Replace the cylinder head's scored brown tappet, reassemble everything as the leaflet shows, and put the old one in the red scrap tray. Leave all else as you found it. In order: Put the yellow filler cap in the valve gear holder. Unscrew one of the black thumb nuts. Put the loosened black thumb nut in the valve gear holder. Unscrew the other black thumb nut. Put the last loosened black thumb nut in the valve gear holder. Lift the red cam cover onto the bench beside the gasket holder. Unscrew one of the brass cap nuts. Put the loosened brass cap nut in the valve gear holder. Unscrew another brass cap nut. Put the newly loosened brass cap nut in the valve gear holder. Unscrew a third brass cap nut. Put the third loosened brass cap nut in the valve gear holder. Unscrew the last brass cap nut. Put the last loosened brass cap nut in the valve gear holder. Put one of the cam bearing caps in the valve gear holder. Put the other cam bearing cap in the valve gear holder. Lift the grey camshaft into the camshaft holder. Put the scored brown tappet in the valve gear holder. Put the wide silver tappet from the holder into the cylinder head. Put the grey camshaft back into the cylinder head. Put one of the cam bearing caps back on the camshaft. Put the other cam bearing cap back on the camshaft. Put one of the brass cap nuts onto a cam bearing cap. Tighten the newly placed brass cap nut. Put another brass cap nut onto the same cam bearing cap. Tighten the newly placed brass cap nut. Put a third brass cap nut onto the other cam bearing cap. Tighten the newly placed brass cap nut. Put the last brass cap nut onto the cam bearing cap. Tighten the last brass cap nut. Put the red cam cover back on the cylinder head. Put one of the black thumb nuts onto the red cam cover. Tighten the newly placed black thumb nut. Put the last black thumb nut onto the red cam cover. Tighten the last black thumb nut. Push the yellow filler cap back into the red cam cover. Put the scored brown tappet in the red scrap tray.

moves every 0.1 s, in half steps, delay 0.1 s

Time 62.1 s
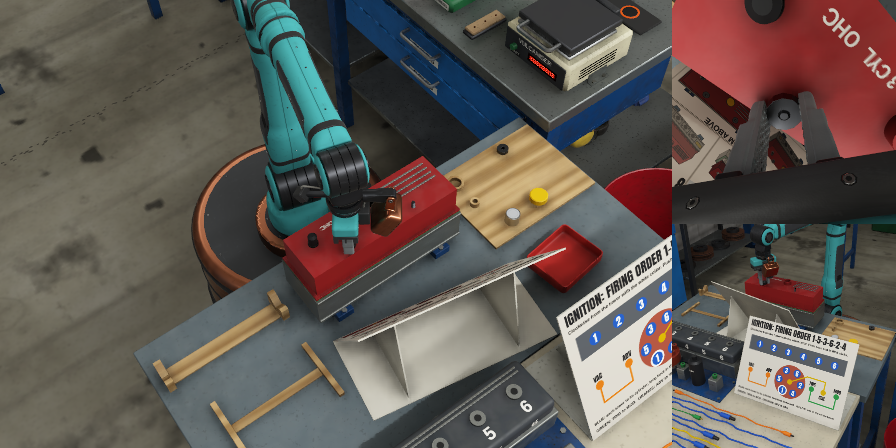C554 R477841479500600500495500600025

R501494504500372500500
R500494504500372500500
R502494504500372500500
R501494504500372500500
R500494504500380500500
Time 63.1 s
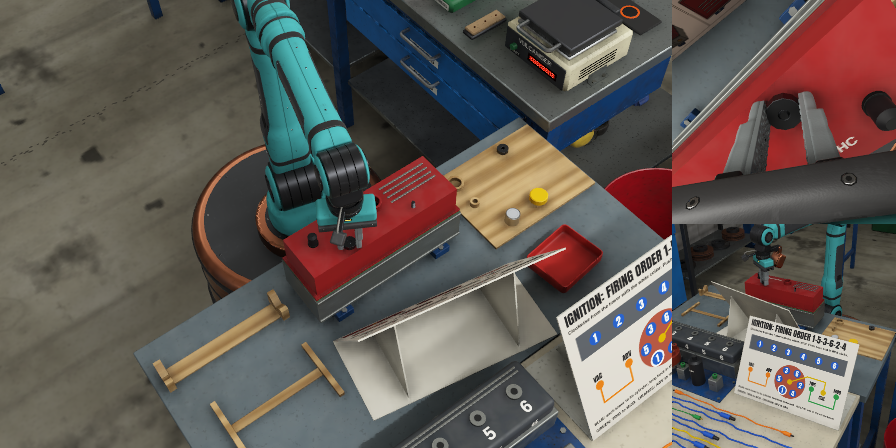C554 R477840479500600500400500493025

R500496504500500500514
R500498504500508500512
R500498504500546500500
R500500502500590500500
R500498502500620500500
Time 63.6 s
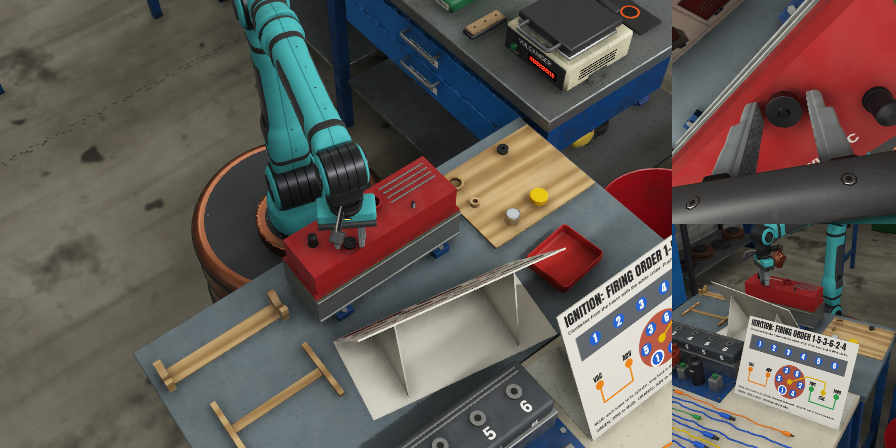C554 R478840479500600500400500502037

R498498502500628500500
R499498503500630500500
R499498503500630500500
R500498503500630500500
R499498502500630500500
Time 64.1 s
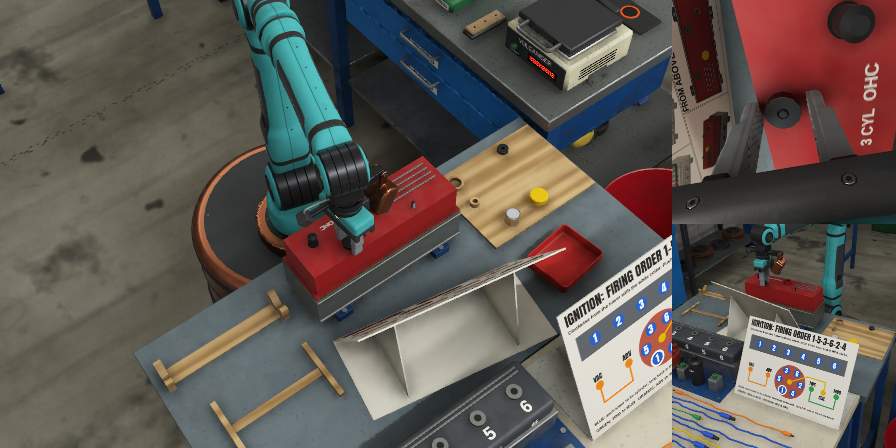C554 R477840479500600500446500584037

R499498502498630499500
R500498502498630500500
R500498502498628500500
R499498502500628500500
R499498503500628500500
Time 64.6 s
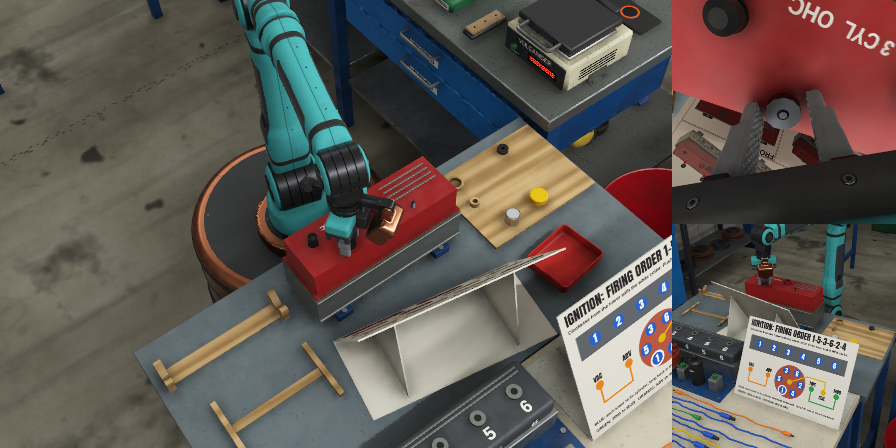C554 R477840479500600500545500589037

R500498503499630498500
R500498503498630499500
R499498502500630500500
R499498502500630500500
R500498502500630500500
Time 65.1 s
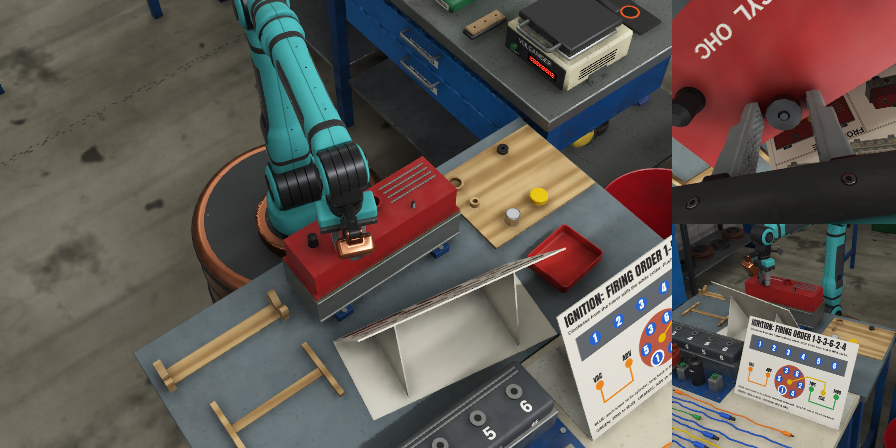C554 R477841479500600500600500498037

R500496502500630500500
R499496503500628500500
R499498503500628500500
R500498503500630500500
R500498503500630500500
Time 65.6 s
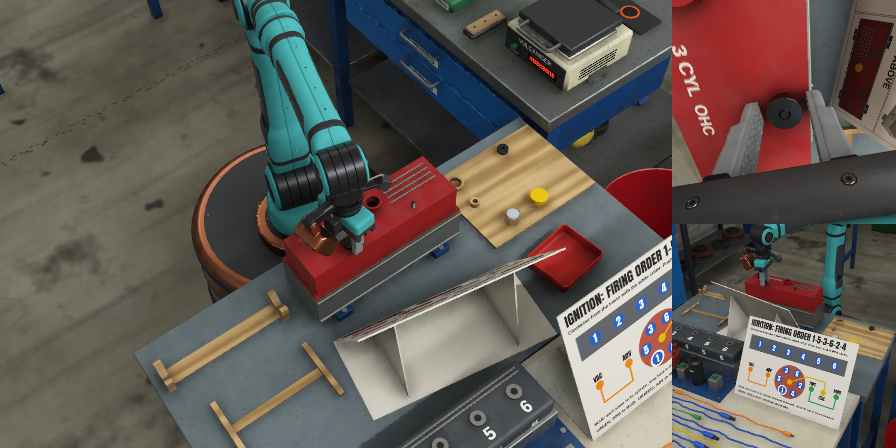C554 R477840479500600500550500413037

R499498502500630500500
R500498502500630500500
R500498502500630500500
R500498502502628500500
R499498503502622499500
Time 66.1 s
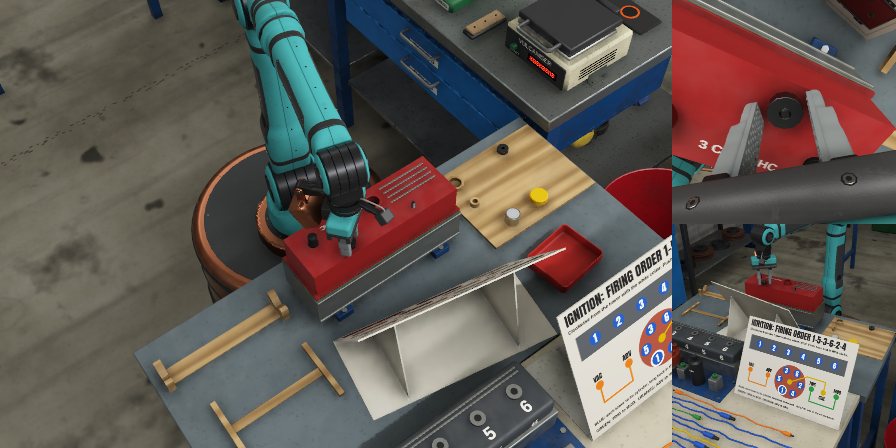C554 R477840479500600499460499408037

R498498501500584500500
R499498501500540500500
R500498503500510500500
R501498503500500500463
R501498503500500500500
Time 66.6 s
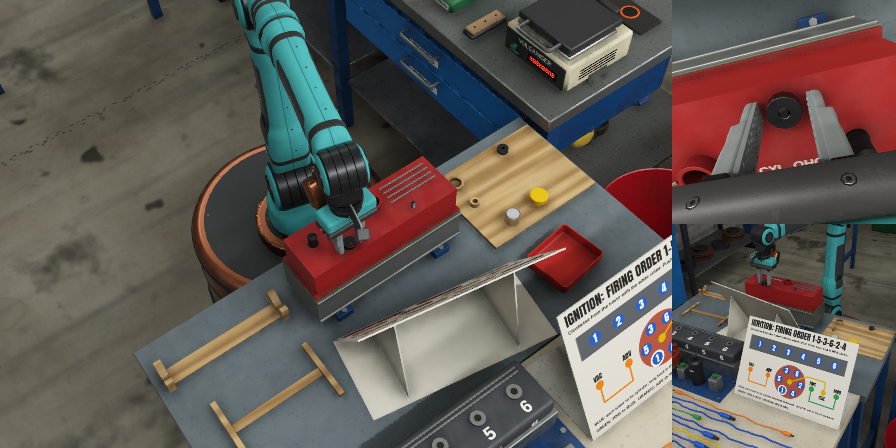C554 R477841479500600500417500445037

hold
hold
R501496503500492500500
R501496503500454500500
R501496503500410500500
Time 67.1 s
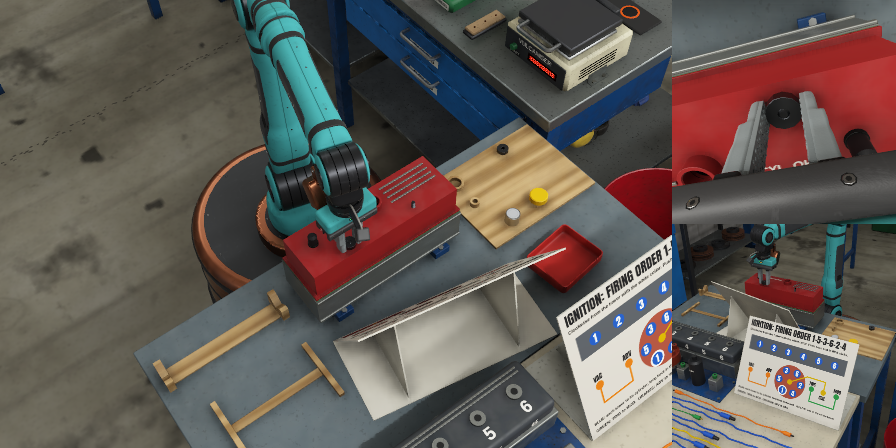C554 R477841479500600500417500444026

R500496503500380500500
R500496503500372500500
R501496502500370500500
R501496504500368500500
R501496504500368500500
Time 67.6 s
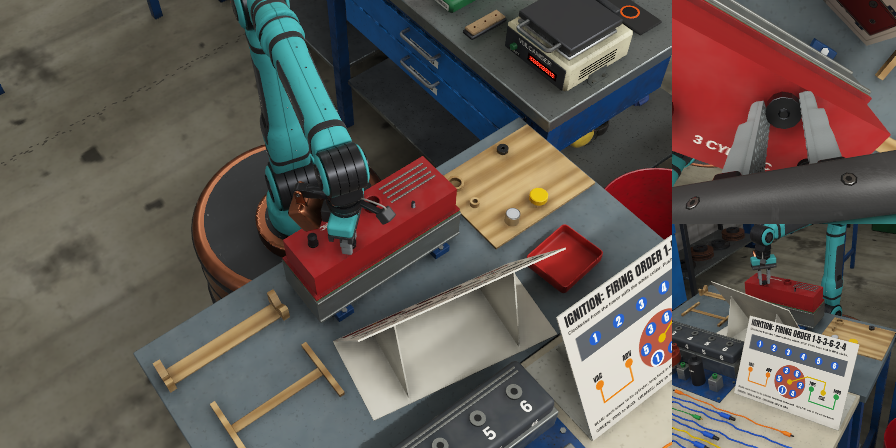C554 R477840479500600500497500400026

R502496504500368500500
R501496504500370500500
R500496504500368500500
R502496504500368500500
R501496504500368500500
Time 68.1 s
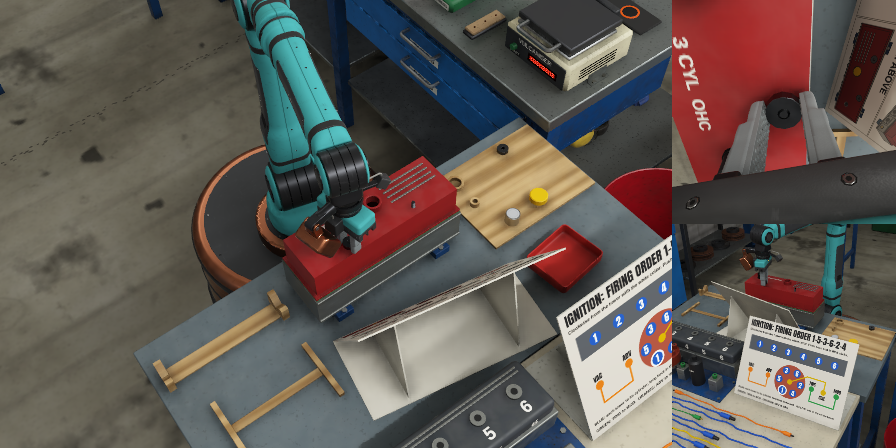C554 R477840479500600500578500438026

R500496504500370500500
R501496504500370500500
R500496504500368500500
R499494504500368500500
R500494504500368500500
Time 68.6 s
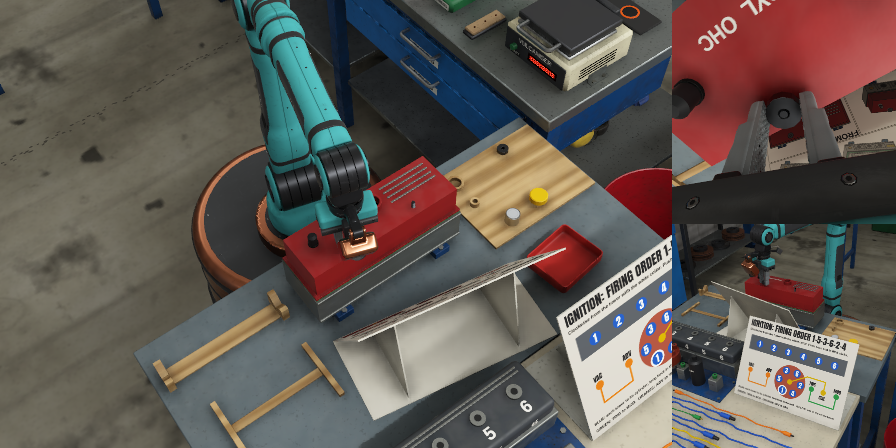C554 R477840479500600500594500535026

R500494504500370500500
R499494504500370500500
R498494504498370501500
R500494504498368501500
R499494504500368502500
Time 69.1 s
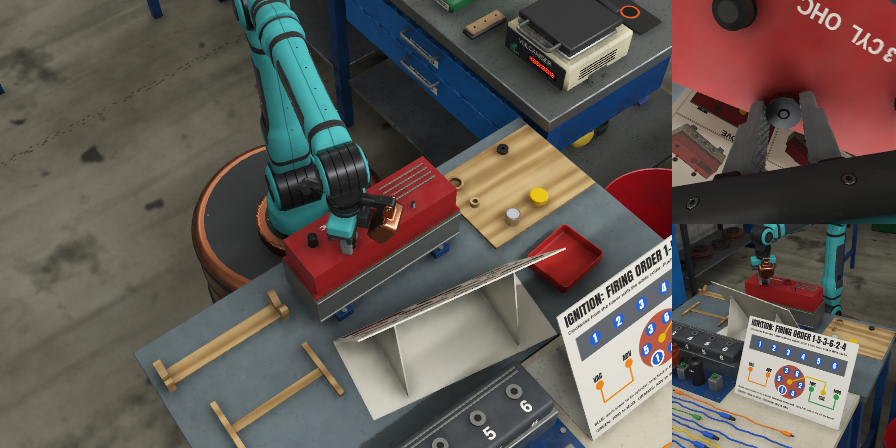C554 R478840479500600500508500600026

R498494504500370502500
R499494504500370500500
R498494504500370500500
R499494502500370500500
R500494503500370500500
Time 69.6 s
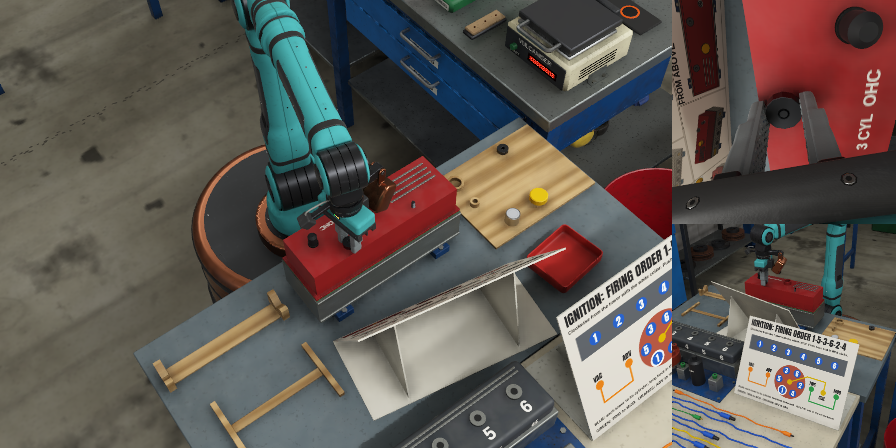C554 R478840479500600500425500566026

R499494503500378500500
R499494503500416500500
hold
R500494502
R500494502500498500500
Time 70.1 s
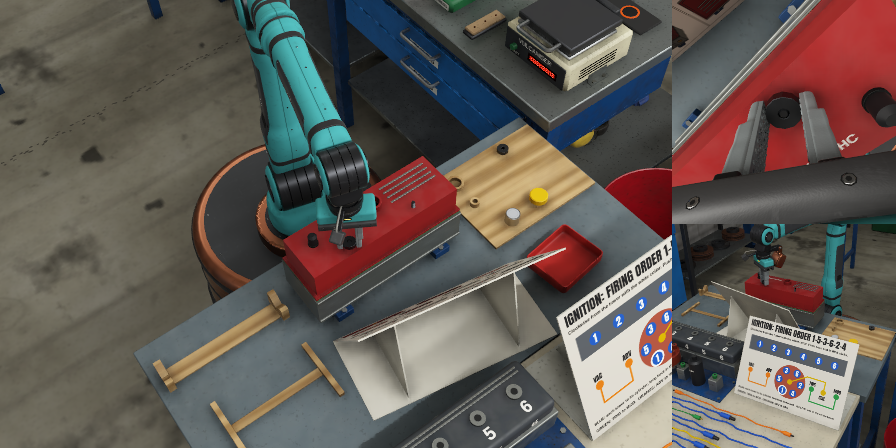C554 R477840479500600500400500494026

hold
hold
R500496502500500500514
R500496502500508500511
R500498502500546500500
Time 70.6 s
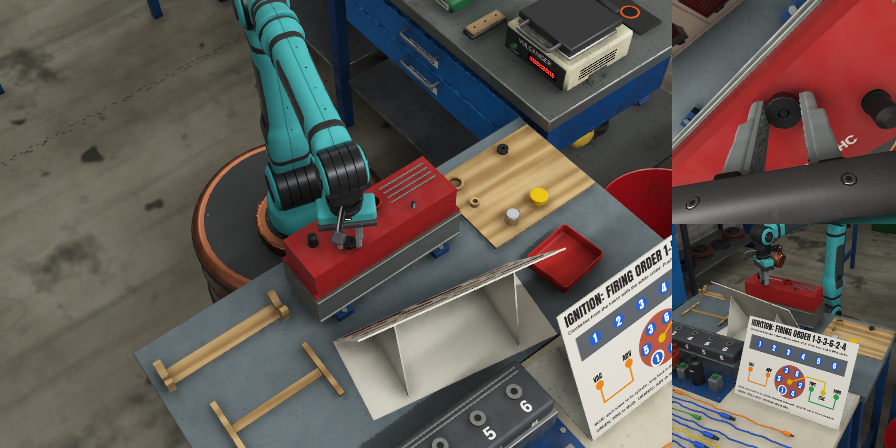C554 R477840479500600500400500494034

R500500502500590500500
R500500502500618500500
R498498502500628500500
R499498503500628500500
R499498503500630500500
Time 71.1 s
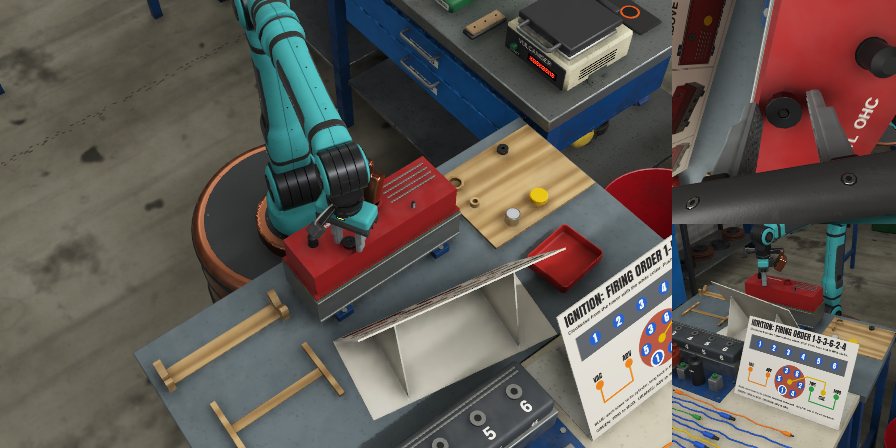C554 R478840479500600500417500556037

R500498503500630500500
R499498502500630500500
R499498502498630499500
R500498502498630500500
R500498502498630500500
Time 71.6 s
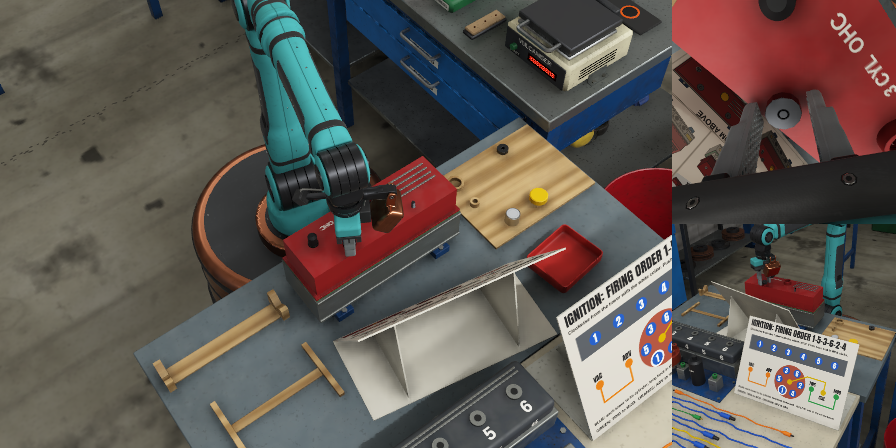C554 R477840479500600500505500600037

R501498502500628500500
R499498503500628500500
R500498503500630500500
R500498503498630499500
R499498502498630499500
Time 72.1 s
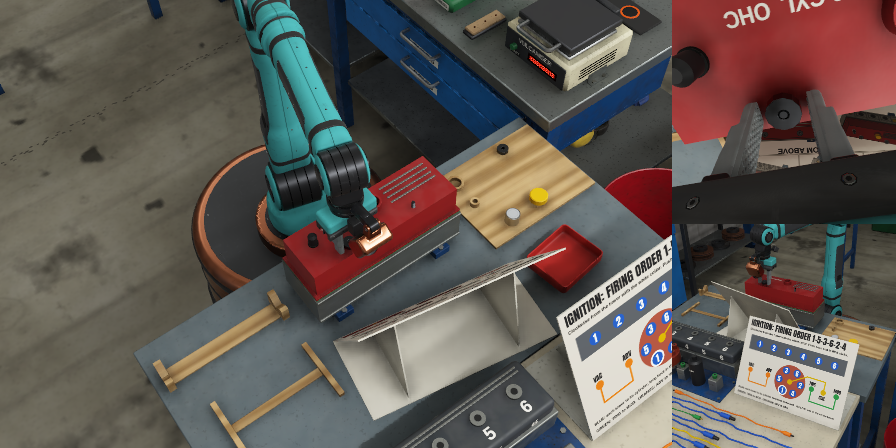C554 R477840479500600500588500547037

R499498502500630500500
R500496502500630500500
R500498502500628500500
R499498503500628500500
R499498503500630500500
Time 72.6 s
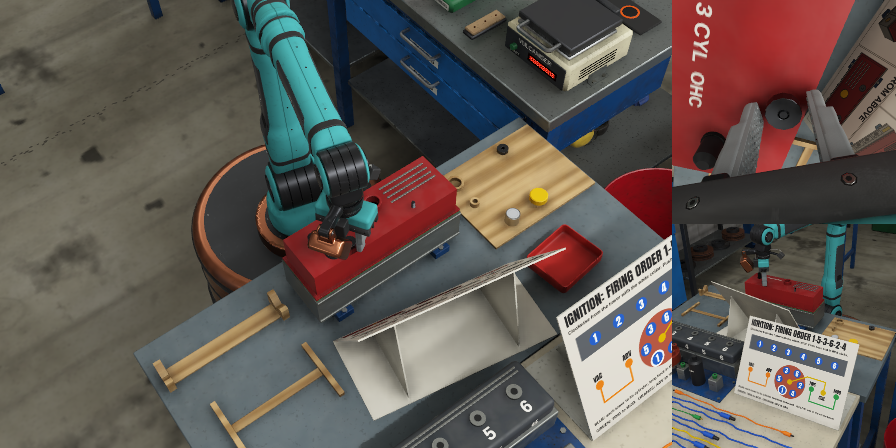C554 R478840479500600500586500449037

R500498503500630500500
R500498503500630500500
R499498502500630500500
R500496502502630500500
R500496502502628500500
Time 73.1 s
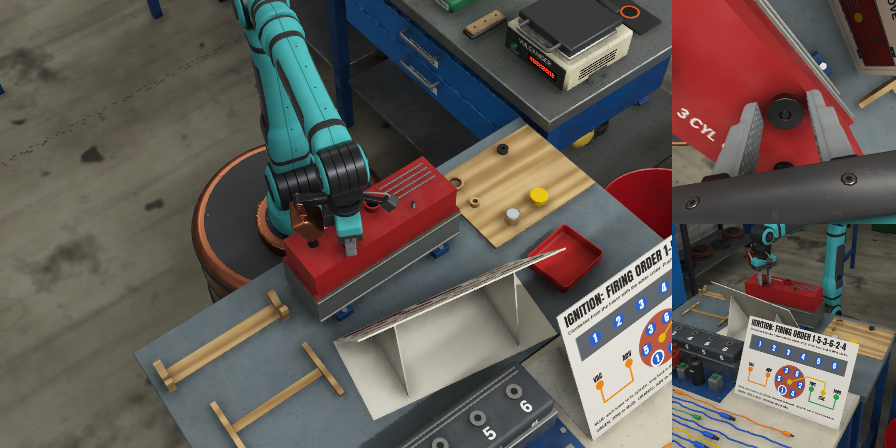C554 R477840479500600499490499401037

R500498502500628500500
R499498503500622500500
R500498503500584500500
R499498501500540500500
R499498502500510500500
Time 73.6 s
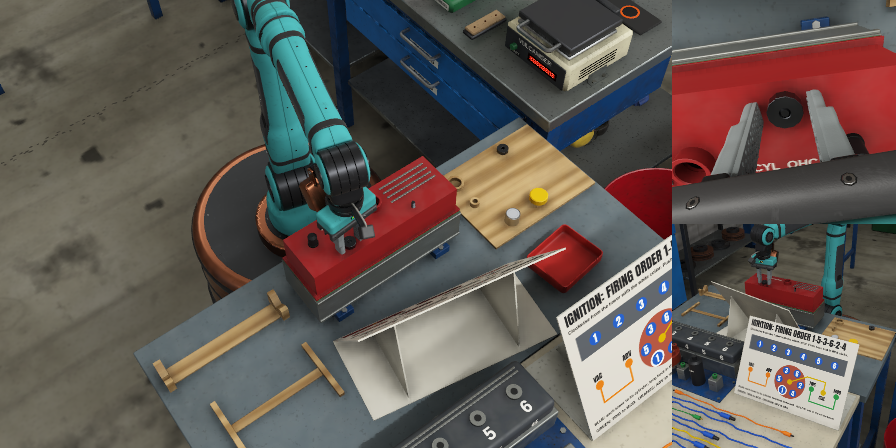C554 R478840479500600500419500441037

R499498502500502500463
hold
hold
hold
R501498503500492500500
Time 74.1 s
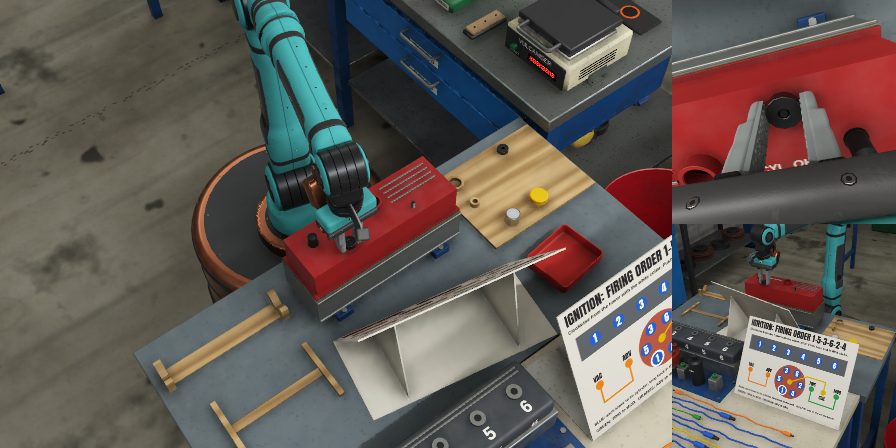C554 R477840479500600500416500445027

R501498503500454500500
R501498503500410500500
R500498503500380500500
R500498503500372500500
R501498502500370500500
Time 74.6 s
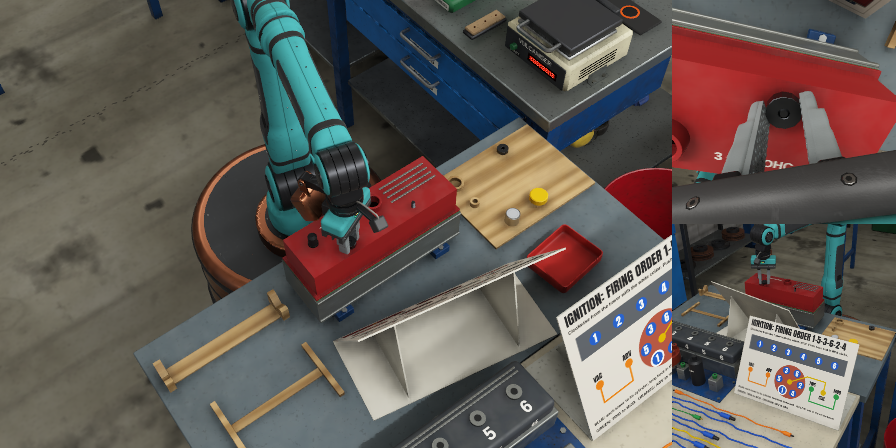C554 R477840479500600500467500406027

R501498504500370500500
R501496504500370500500
R502496504500368500500
R501496504500368500500
R500496504500368500500
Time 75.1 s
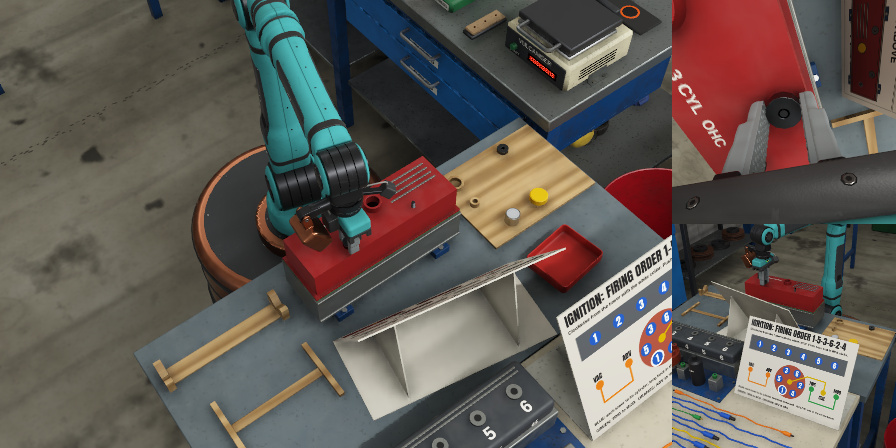C554 R477840479500600500564500423027

R500496503500370500500
R501496504500370500500
R500496504500370500500
R501496504500370500500
R500496504500370500500
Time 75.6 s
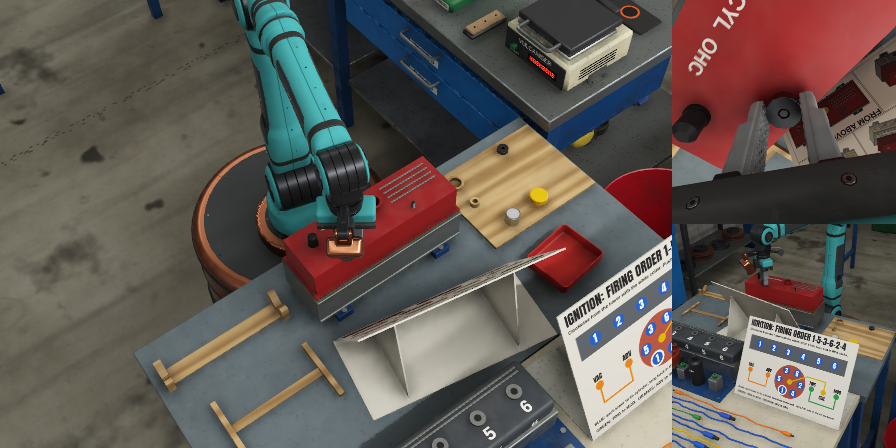C554 R477840479500600500600500505027

R499496504500370500500
R500496504500370500500
R500496504499370502500
R499496504499370501500
R499496503500370500500
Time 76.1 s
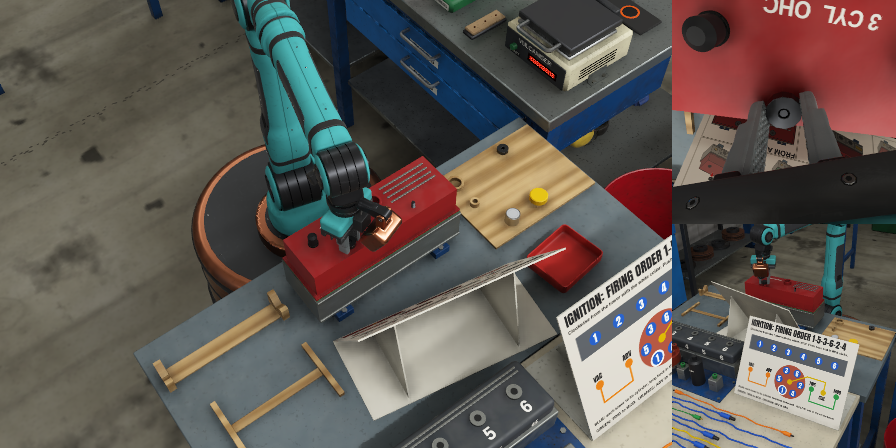C554 R478840479500600500538500592027

R500496504500370500500
R499496504500368500500
R500496504500370500500
R499496504500370500500
R498494504500370500500
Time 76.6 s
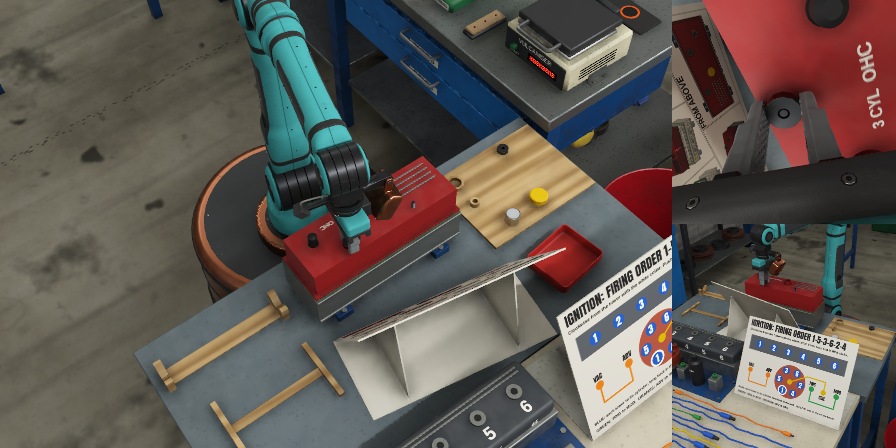C554 R478840479500600500449500586027

R500494503500370500500
R500494503500370500500
R499494503500378500500
R499494503500416500500
hold
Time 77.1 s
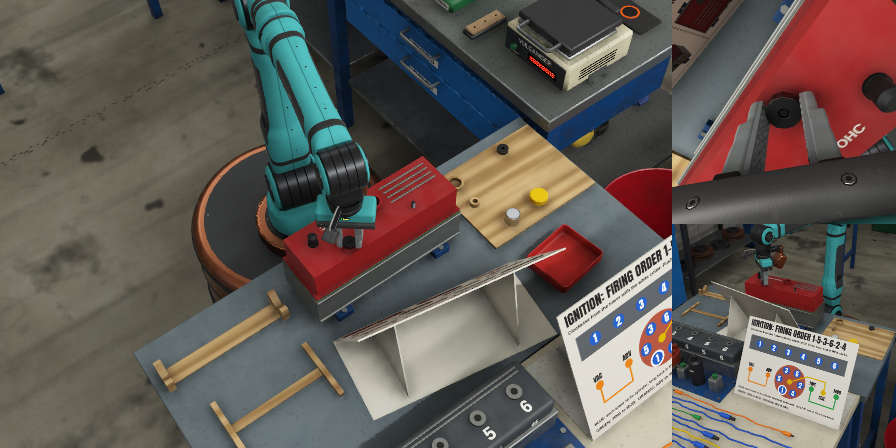C554 R477840479500600500400500503027

hold
hold
hold
R500496502500500500514
R500498502500506500510
R500498502500544500500
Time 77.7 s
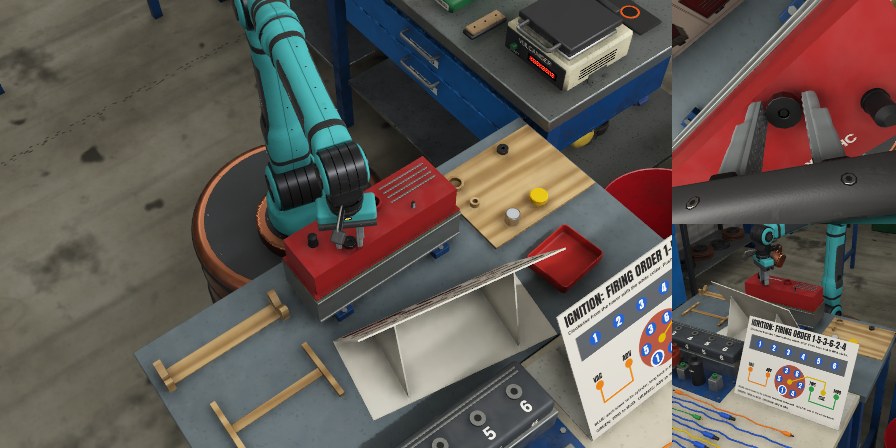C554 R477840479500600500400500494039

R500500502500588500500
R500500502500620500500
R500498502500628500500
R499498503500630500500
R499498503500630500500
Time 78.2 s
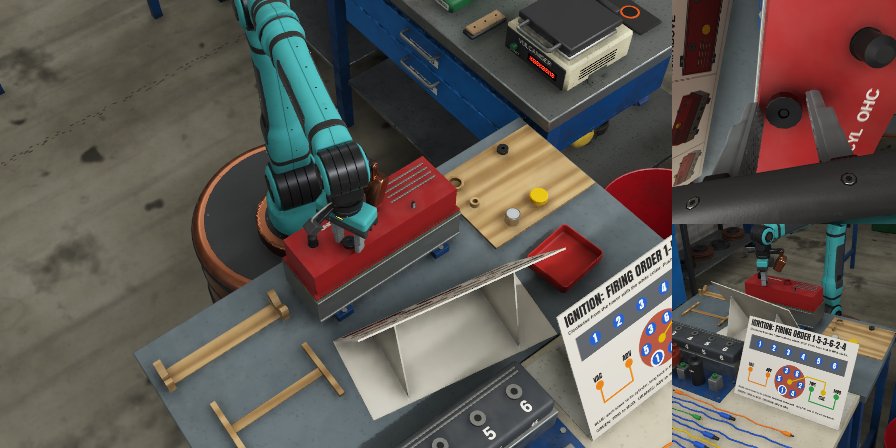C554 R478840479500600500430500571037

R500498503499630499500
R499498502498630499500
R499498502498630499500
R500498502500630500500
R500498502500628500500
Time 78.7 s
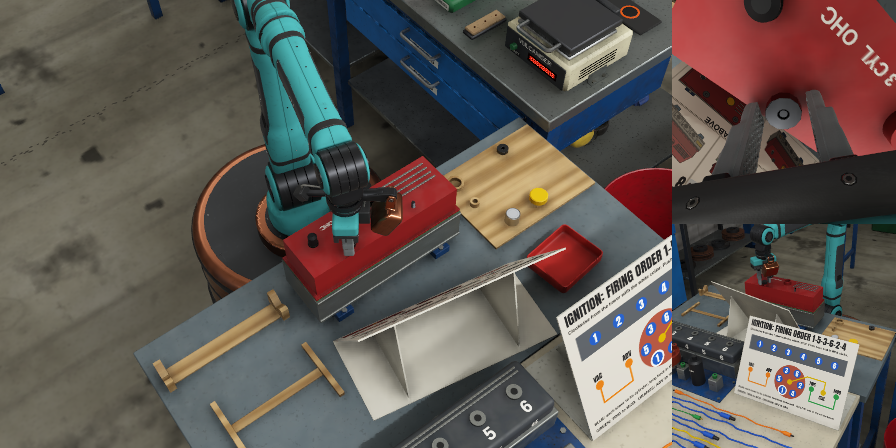C554 R477840479500600500516500599037

R499498502500628500500
R499498503500630500500
R500498503500630500500
R500498503500630500500
R499498502498630499500
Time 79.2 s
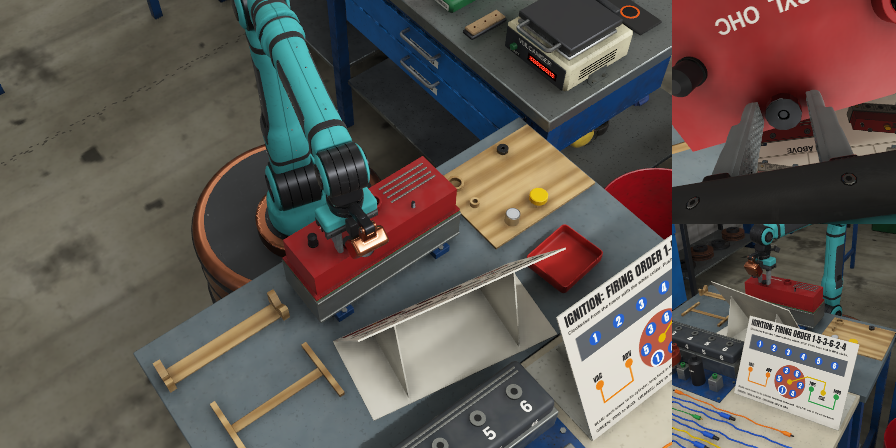C554 R478840479500600501596500528037

R499496502498630499500
R500496502500628500500
R500498502500628502500
R499498503501630502500
R499498503500630500500
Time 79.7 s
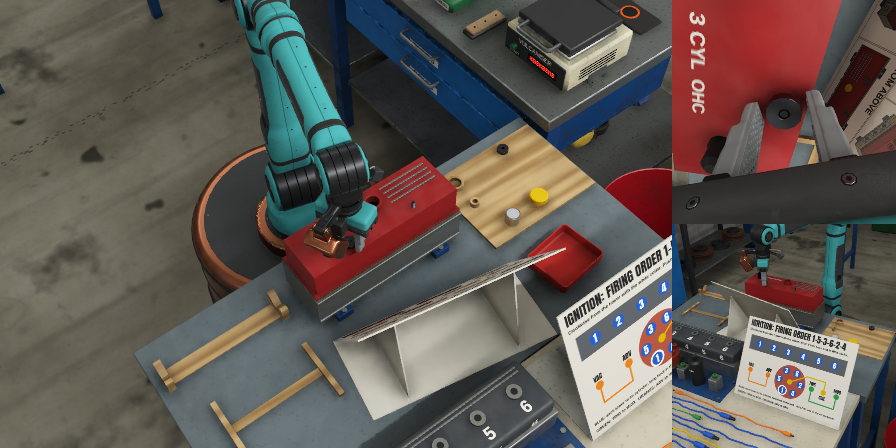C554 R477840479500600500580500441037

R500498503500630500500
R500498503500630500500
R499498502500630500500
R500498502500628500500
R500498502500628500500
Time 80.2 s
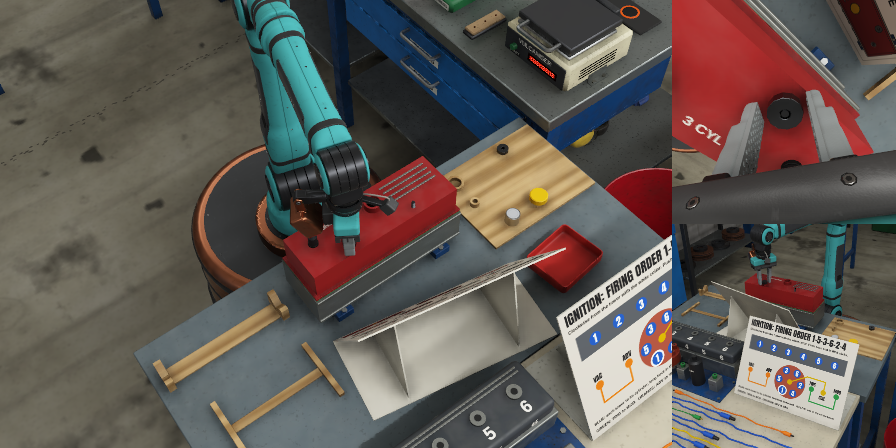C554 R477840479500600500490500401037

R500498502500630500500
R499498503500622500500
R500498503500584500500
R499498501500540500500
hold
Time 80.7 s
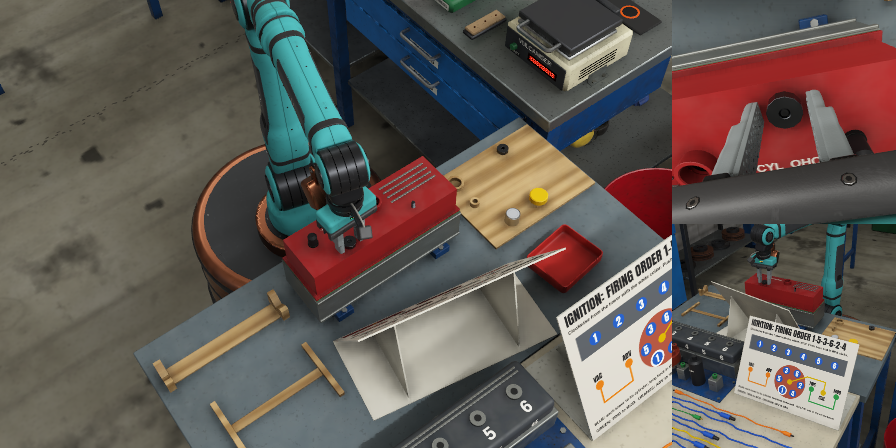C554 R477840479500600500418500443037

R499498502500500500463
hold
hold
hold
R501498503500494500500
R501498503500454500500
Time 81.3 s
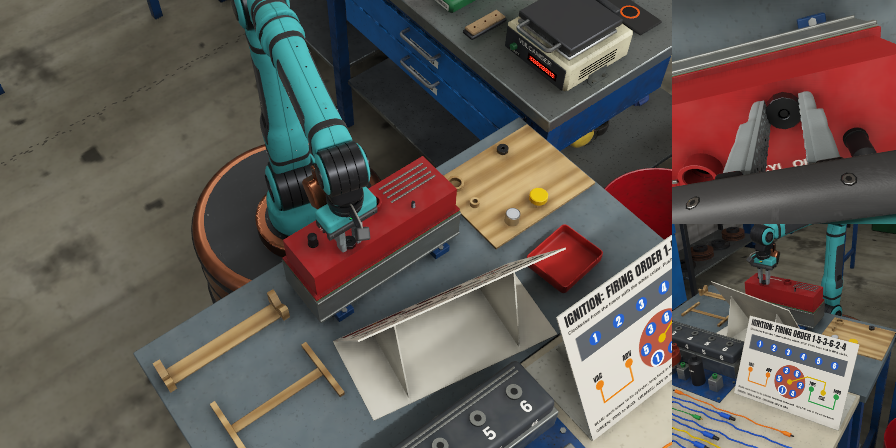C554 R477840479500600500417500444025

R501496503500410500500
R500496503500382500500
R500496503500372500500
R499496503500370500500
R501496504500370500500
